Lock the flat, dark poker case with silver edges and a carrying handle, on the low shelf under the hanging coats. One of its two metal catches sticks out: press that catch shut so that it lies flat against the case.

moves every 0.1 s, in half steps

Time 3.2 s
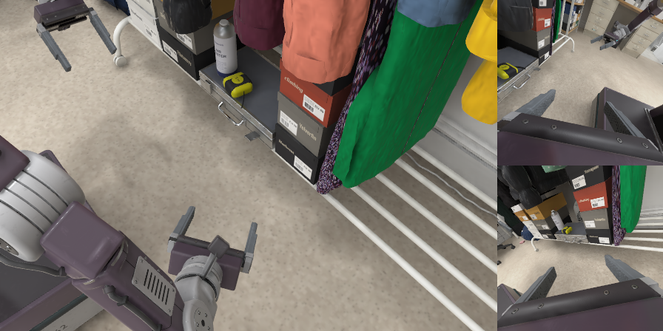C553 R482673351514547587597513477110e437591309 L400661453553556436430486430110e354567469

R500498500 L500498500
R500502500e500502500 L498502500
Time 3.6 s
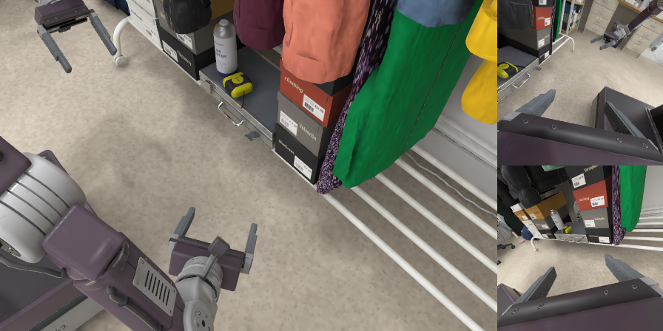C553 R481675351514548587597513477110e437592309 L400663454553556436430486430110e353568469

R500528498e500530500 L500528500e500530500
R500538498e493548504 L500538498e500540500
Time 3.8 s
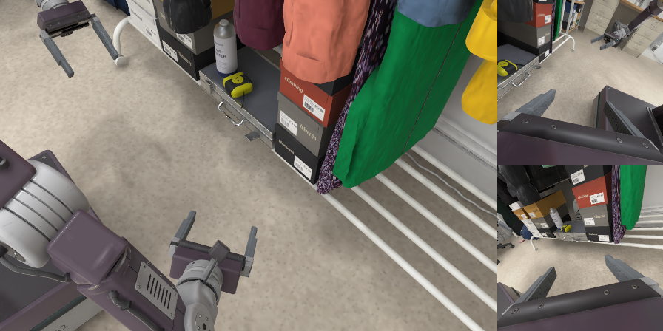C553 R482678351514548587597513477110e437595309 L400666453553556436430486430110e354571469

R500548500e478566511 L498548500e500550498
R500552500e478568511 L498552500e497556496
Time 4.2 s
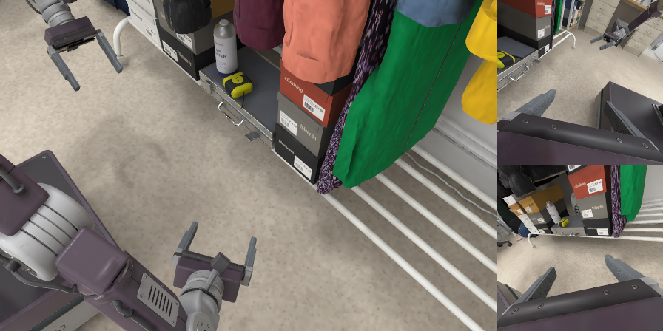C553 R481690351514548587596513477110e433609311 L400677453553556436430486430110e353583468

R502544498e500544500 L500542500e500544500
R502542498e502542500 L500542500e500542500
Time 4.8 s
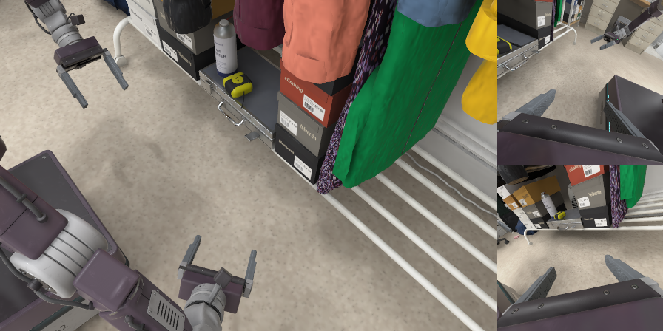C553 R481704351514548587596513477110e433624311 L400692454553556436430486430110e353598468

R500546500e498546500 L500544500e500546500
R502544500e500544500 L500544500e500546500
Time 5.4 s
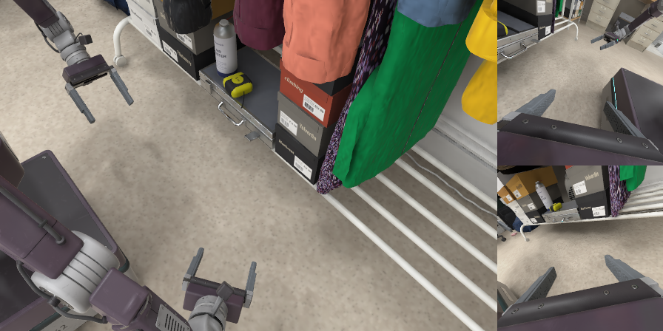C553 R481718351514548587597513477110e433638311 L400706454553556436430486430110e353612468

R500544500e500544500 L500544498e500546500
R500540500e507536496 L500538498e500538502
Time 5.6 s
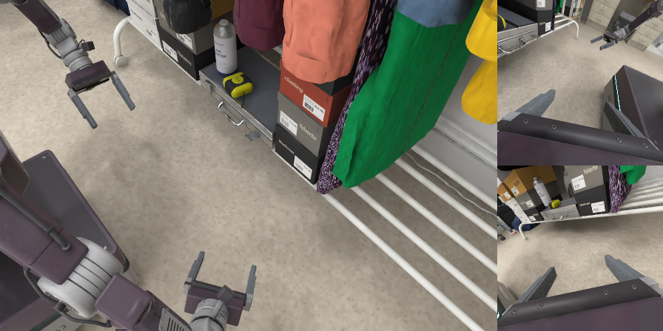C553 R481724351514548587597513477110e433643311 L400712453553556436430486430110e353617468

R502530500e528510486 L500530500e501528506
R500520500e522502489 L498520500e501520504
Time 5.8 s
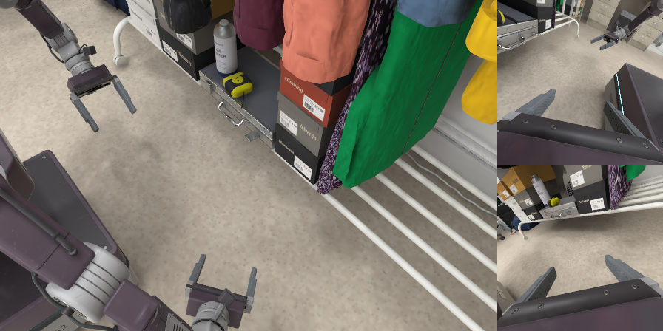C553 R482727351514547587597513477110e436645309 L400715453553556436430486430110e354620469

Re505504497 L498510500
hold
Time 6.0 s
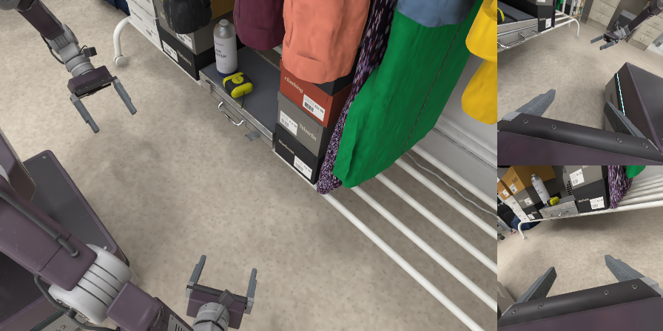C553 R482728351514547587597513477110e437646309 L400716454553556436430486430110e353622469

R498500500
hold
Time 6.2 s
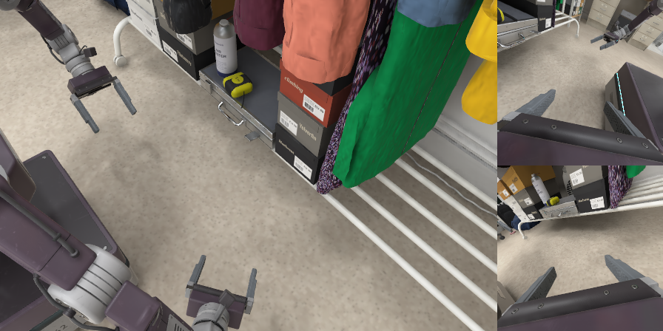C553 R482728351514548587597513477110e436646309 L400716454553556436430486430110e353622469

hold
R504496509500502498460
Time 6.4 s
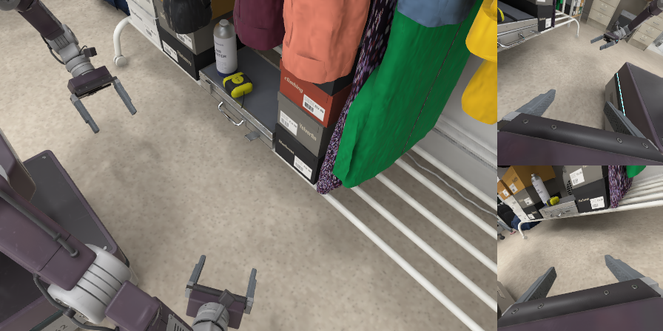C553 R482728351514548587597513477110e436646309 L400716453553556436430486430110e353622469

R507494523500502498460
R512490547501504496460
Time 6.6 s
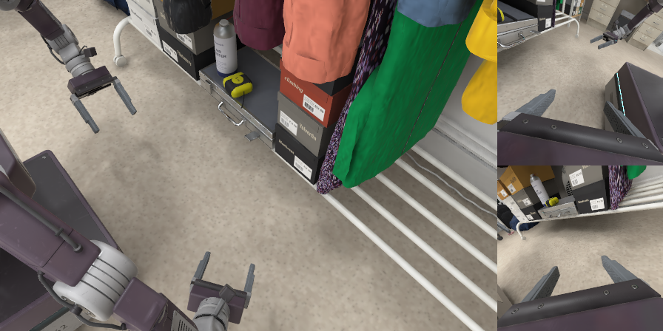C553 R483727354516547587596512476080e440643309 L400716453553556436430486430110e353622469

R517486570501508496460
R516484589501510496460
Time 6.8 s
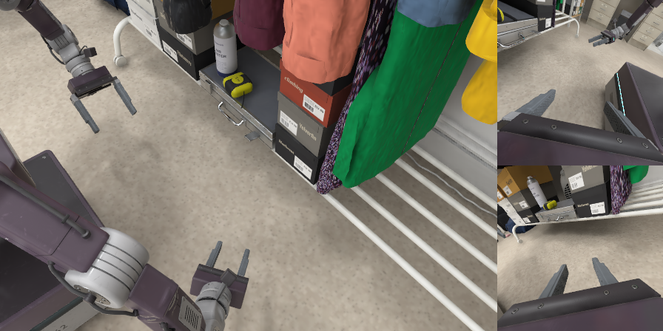C553 R485726363519547586596510473041e444638312 L400716453553556436430486430110e353622469

R517482601501512494460
R517482609499512494470 L500498500
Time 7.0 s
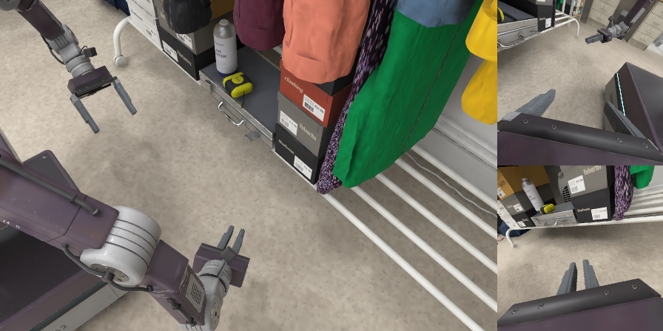C553 R487724374524546585595508469001e449633318 L400716453553556436430486430110e353622469

R515484609497512496500
R510486608497514496500
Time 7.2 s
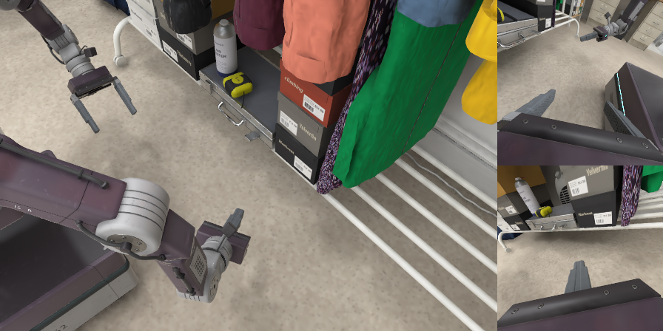C553 R488723386528547583593507464000e453630327 L400716453553556436430486430110e354622469

R506486609497514496500
R502488610497514496500
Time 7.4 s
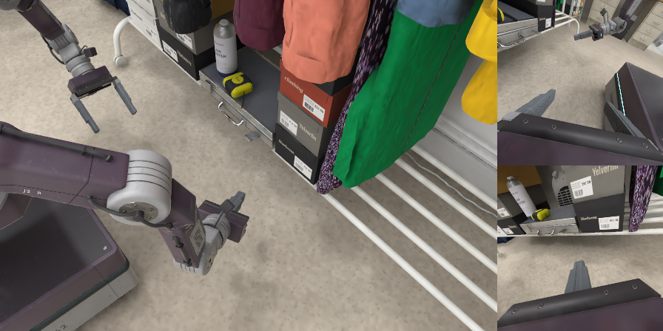C553 R489722398533548581591506460000e454627338 L400716454553556436430486430110e354622469

R501490610497514496500
R497492611495516497500
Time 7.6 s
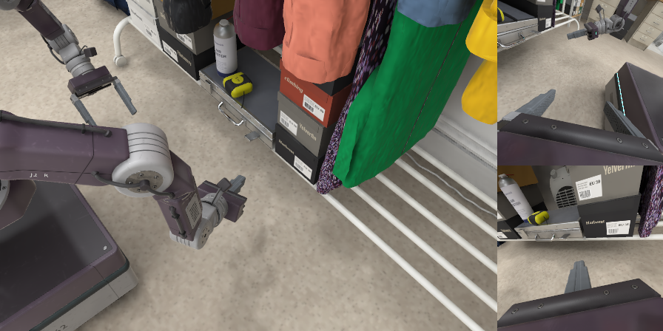C553 R489721410537549578589504455000e453625350 L400716454553556436430486430110e354622469

R494492608493516497500
R491494592491512498500
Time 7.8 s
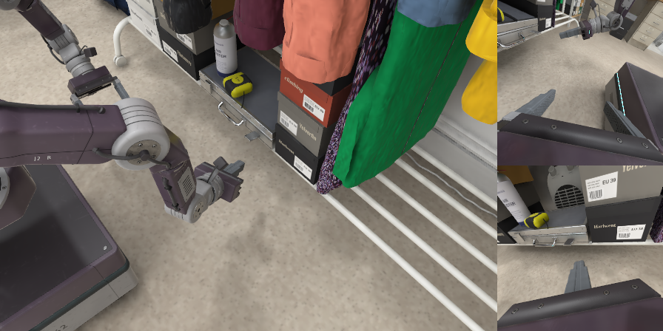C553 R488721421542552575587502450000e449624362 L400716454553556436430486430110e354622469

R489496576494510499500
R491496555496508499500
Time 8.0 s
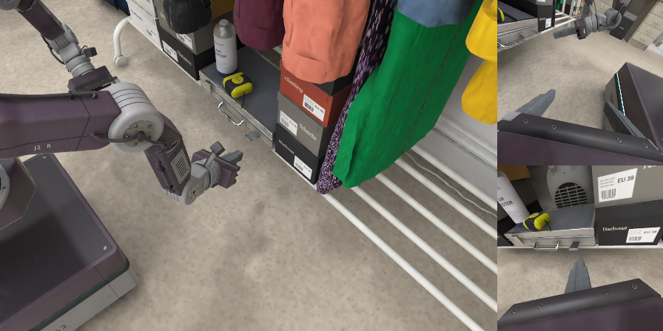C553 R487721428544553572585501447000e446622370 L400716454553556436430486430110e354622469

R495496534498506498500
R497498517
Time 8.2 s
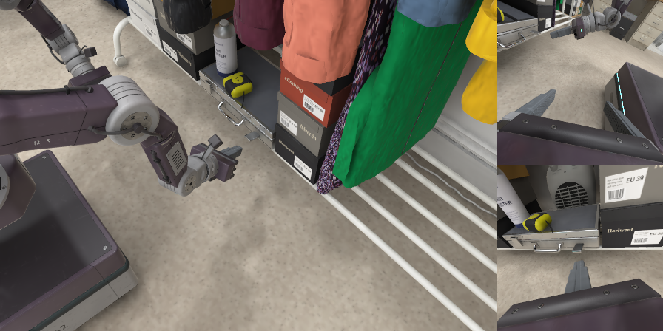C553 R487720431546554571584500446000e443622373 L400716454553556436430486430110e354622469

hold
R500498500
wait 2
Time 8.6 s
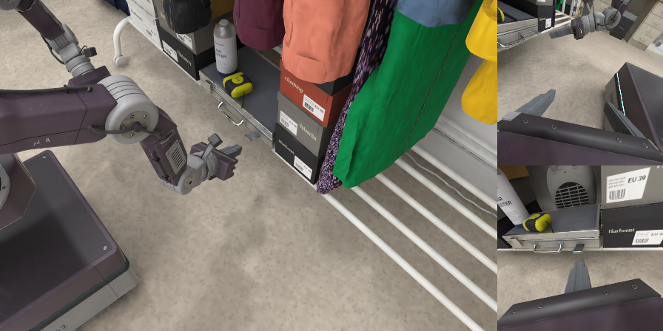C553 R487720432546554571584500446000e443622374 L400716454553556436430486430110e353622469

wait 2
R500496498
hold
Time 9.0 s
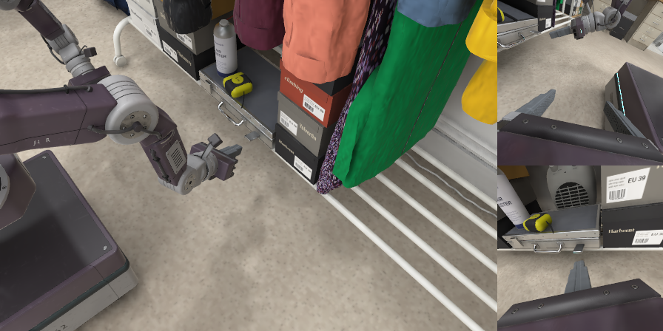C553 R487720432546554571584500446000e443622374 L400716454553556436430486430110e353622469

hold
hold
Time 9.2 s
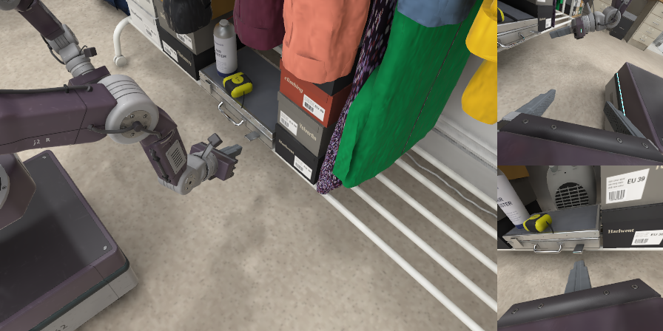C553 R487720431546554571584500446000e443622374 L400716454553556436430486430110e353622469

R510514518
R522530538
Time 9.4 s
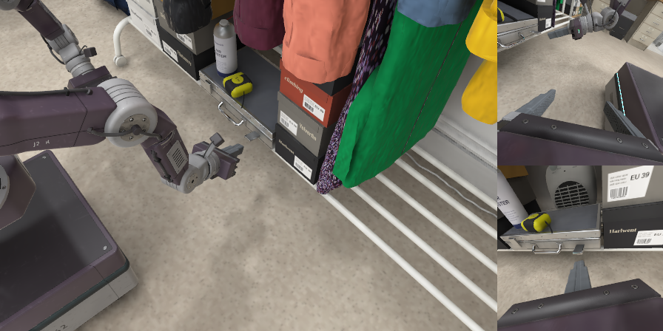C553 R488723434546554571584500446000e442624374 L400716454553556436430486430110e354622469

R526536546
R525530540
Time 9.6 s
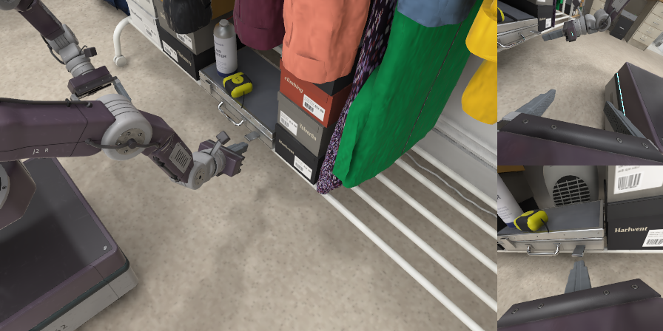C553 R491727439546554571584500446000e438632373 L400716454553556436430486430110e354622469

R518514529498500500500
R510496518
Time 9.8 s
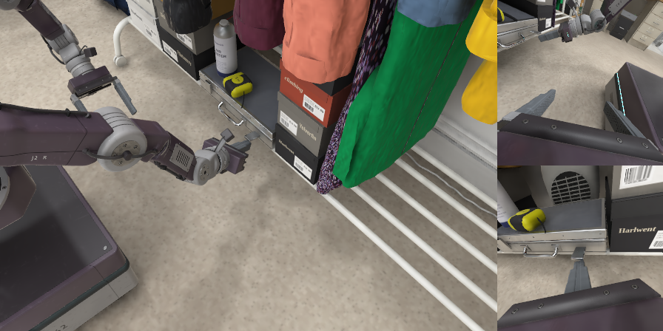C553 R493728442545554571584500446000e435638371 L400716454553556436430486430110e354622469

R506480509
R505470503
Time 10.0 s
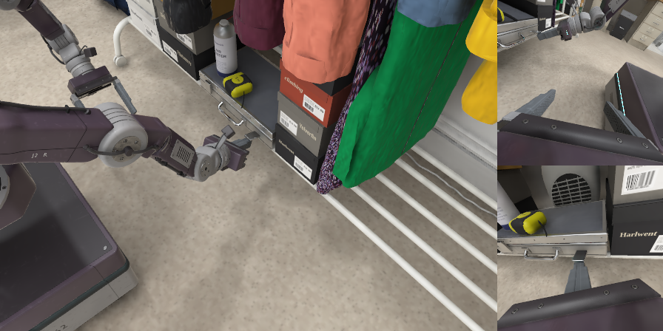C553 R494725443545555570584500446000e436636372 L400716454553556436430486430110e354622469

R505464503
R507466505
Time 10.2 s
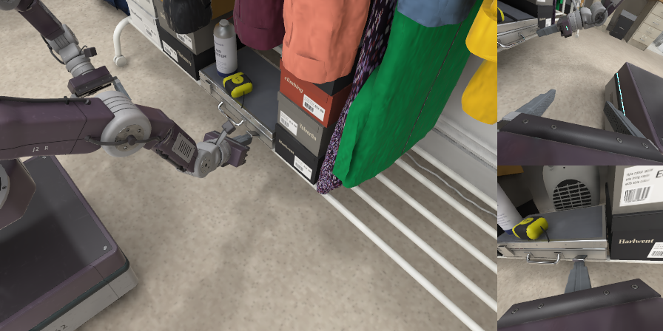C553 R494722443546554570584500446000e438631374 L400716454553556436430486430110e353622469

R510472508
R513478512
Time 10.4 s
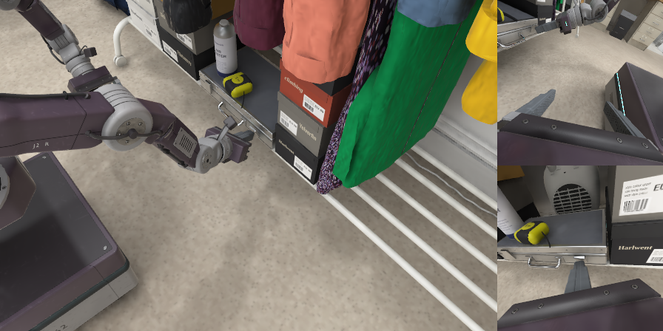C553 R495719444546554570584500446000e439628375 L400716454553556436430486430110e353622469

R510488510
R508494507
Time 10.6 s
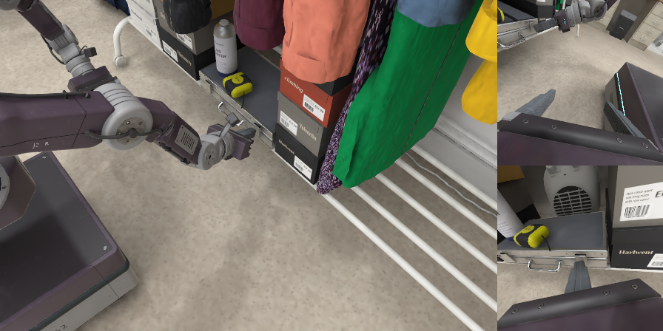C553 R497718445545554570584500446000e439628375 L400716454553556436430486430110e353622469

R504498501
R502498500
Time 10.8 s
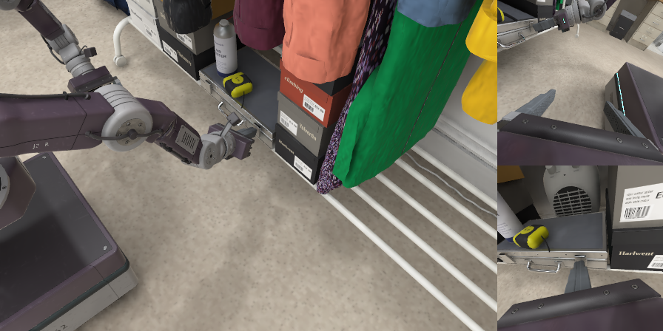C553 R497718445545554571584500446000e439628375 L400716454553556436430486430110e353622469

hold
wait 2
R486496482
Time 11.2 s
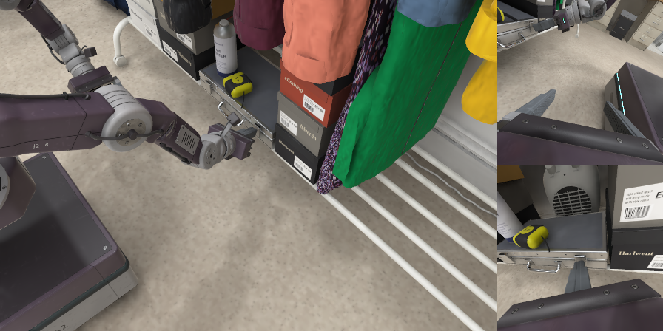C553 R497718445545554571584500446000e439628375 L400716454553556436430486430110e353622469

R474492465502500500500
R465486448
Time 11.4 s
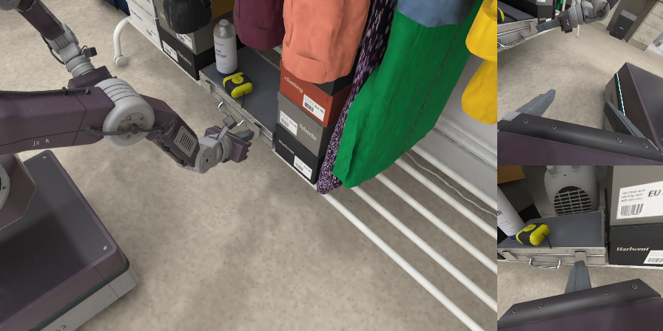C553 R494718442546554571584500446000e441624375 L400716454553556436430486430110e353622469

R456484438500500500540
R453482432500500500540
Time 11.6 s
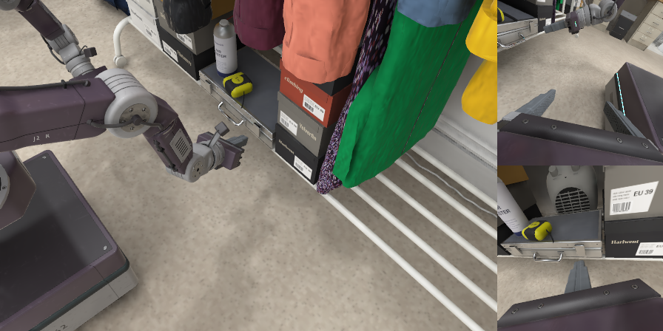C553 R491717437546554571584500446000e443619375 L400716454553556436430486430110e353622469

R456484436502498500540
R465488452502498500540
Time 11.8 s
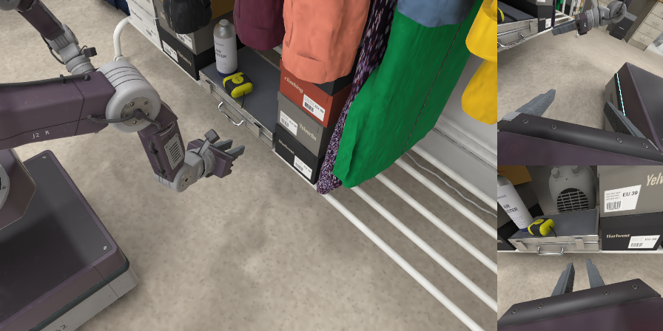C553 R486715429546554571584500446027e445615374 L400716454553556436430486430110e353622469

R477492470502500500540
R489496486500500500540
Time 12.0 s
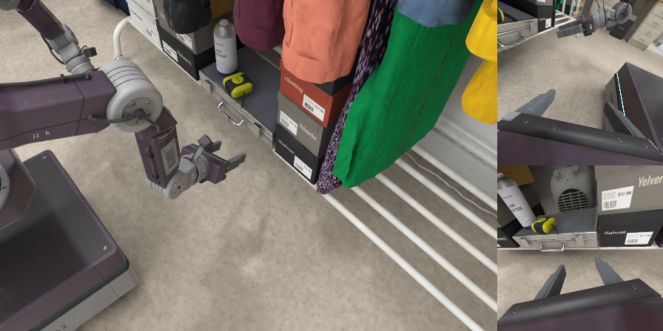C553 R482714424546554571584500446080e446614373 L400716454553556436430486430110e353622469

R497498495500500500530
hold
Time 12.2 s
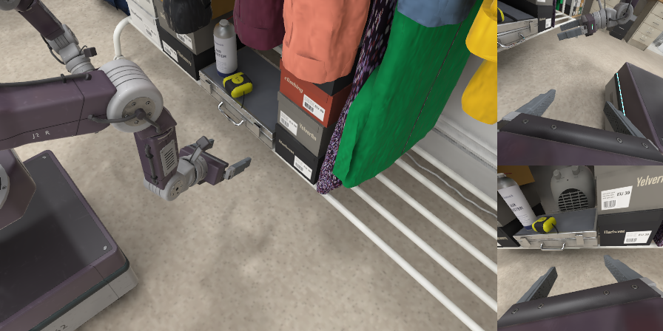C553 R481714424546554571584500446110e447614373 L400716454553556436430486430110e353622469

hold
hold
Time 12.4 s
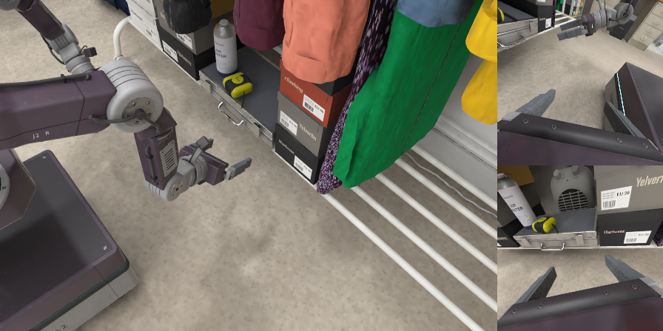C553 R481714424546554571584500446110e447614373 L400716454553556436430486430110e353622469

hold
hold
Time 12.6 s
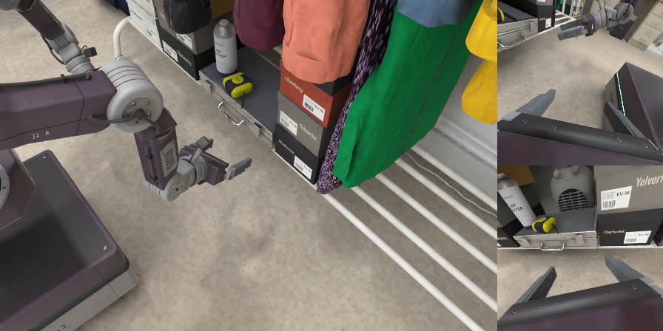C553 R481714424546554571584500446110e447614373 L400716454553556436430486430110e354622469

hold
hold
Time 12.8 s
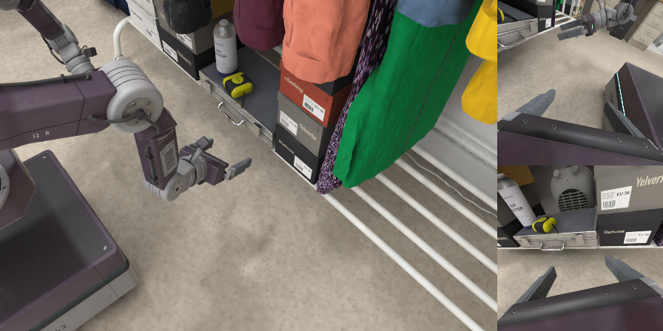C553 R481714424546554571584500446110e447614373 L400716454553556436430486430110e354622469

hold
hold
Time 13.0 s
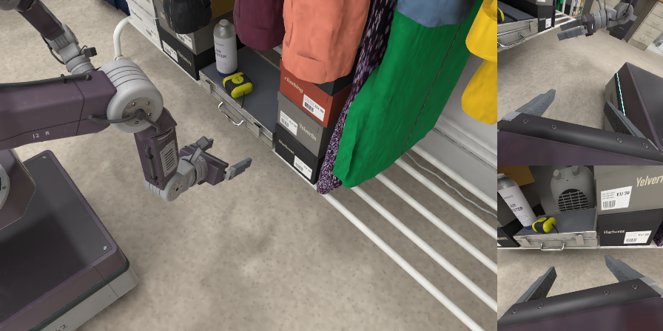C553 R481714424546554571584500446110e447614373 L400716454553556436430486430110e353622469

done
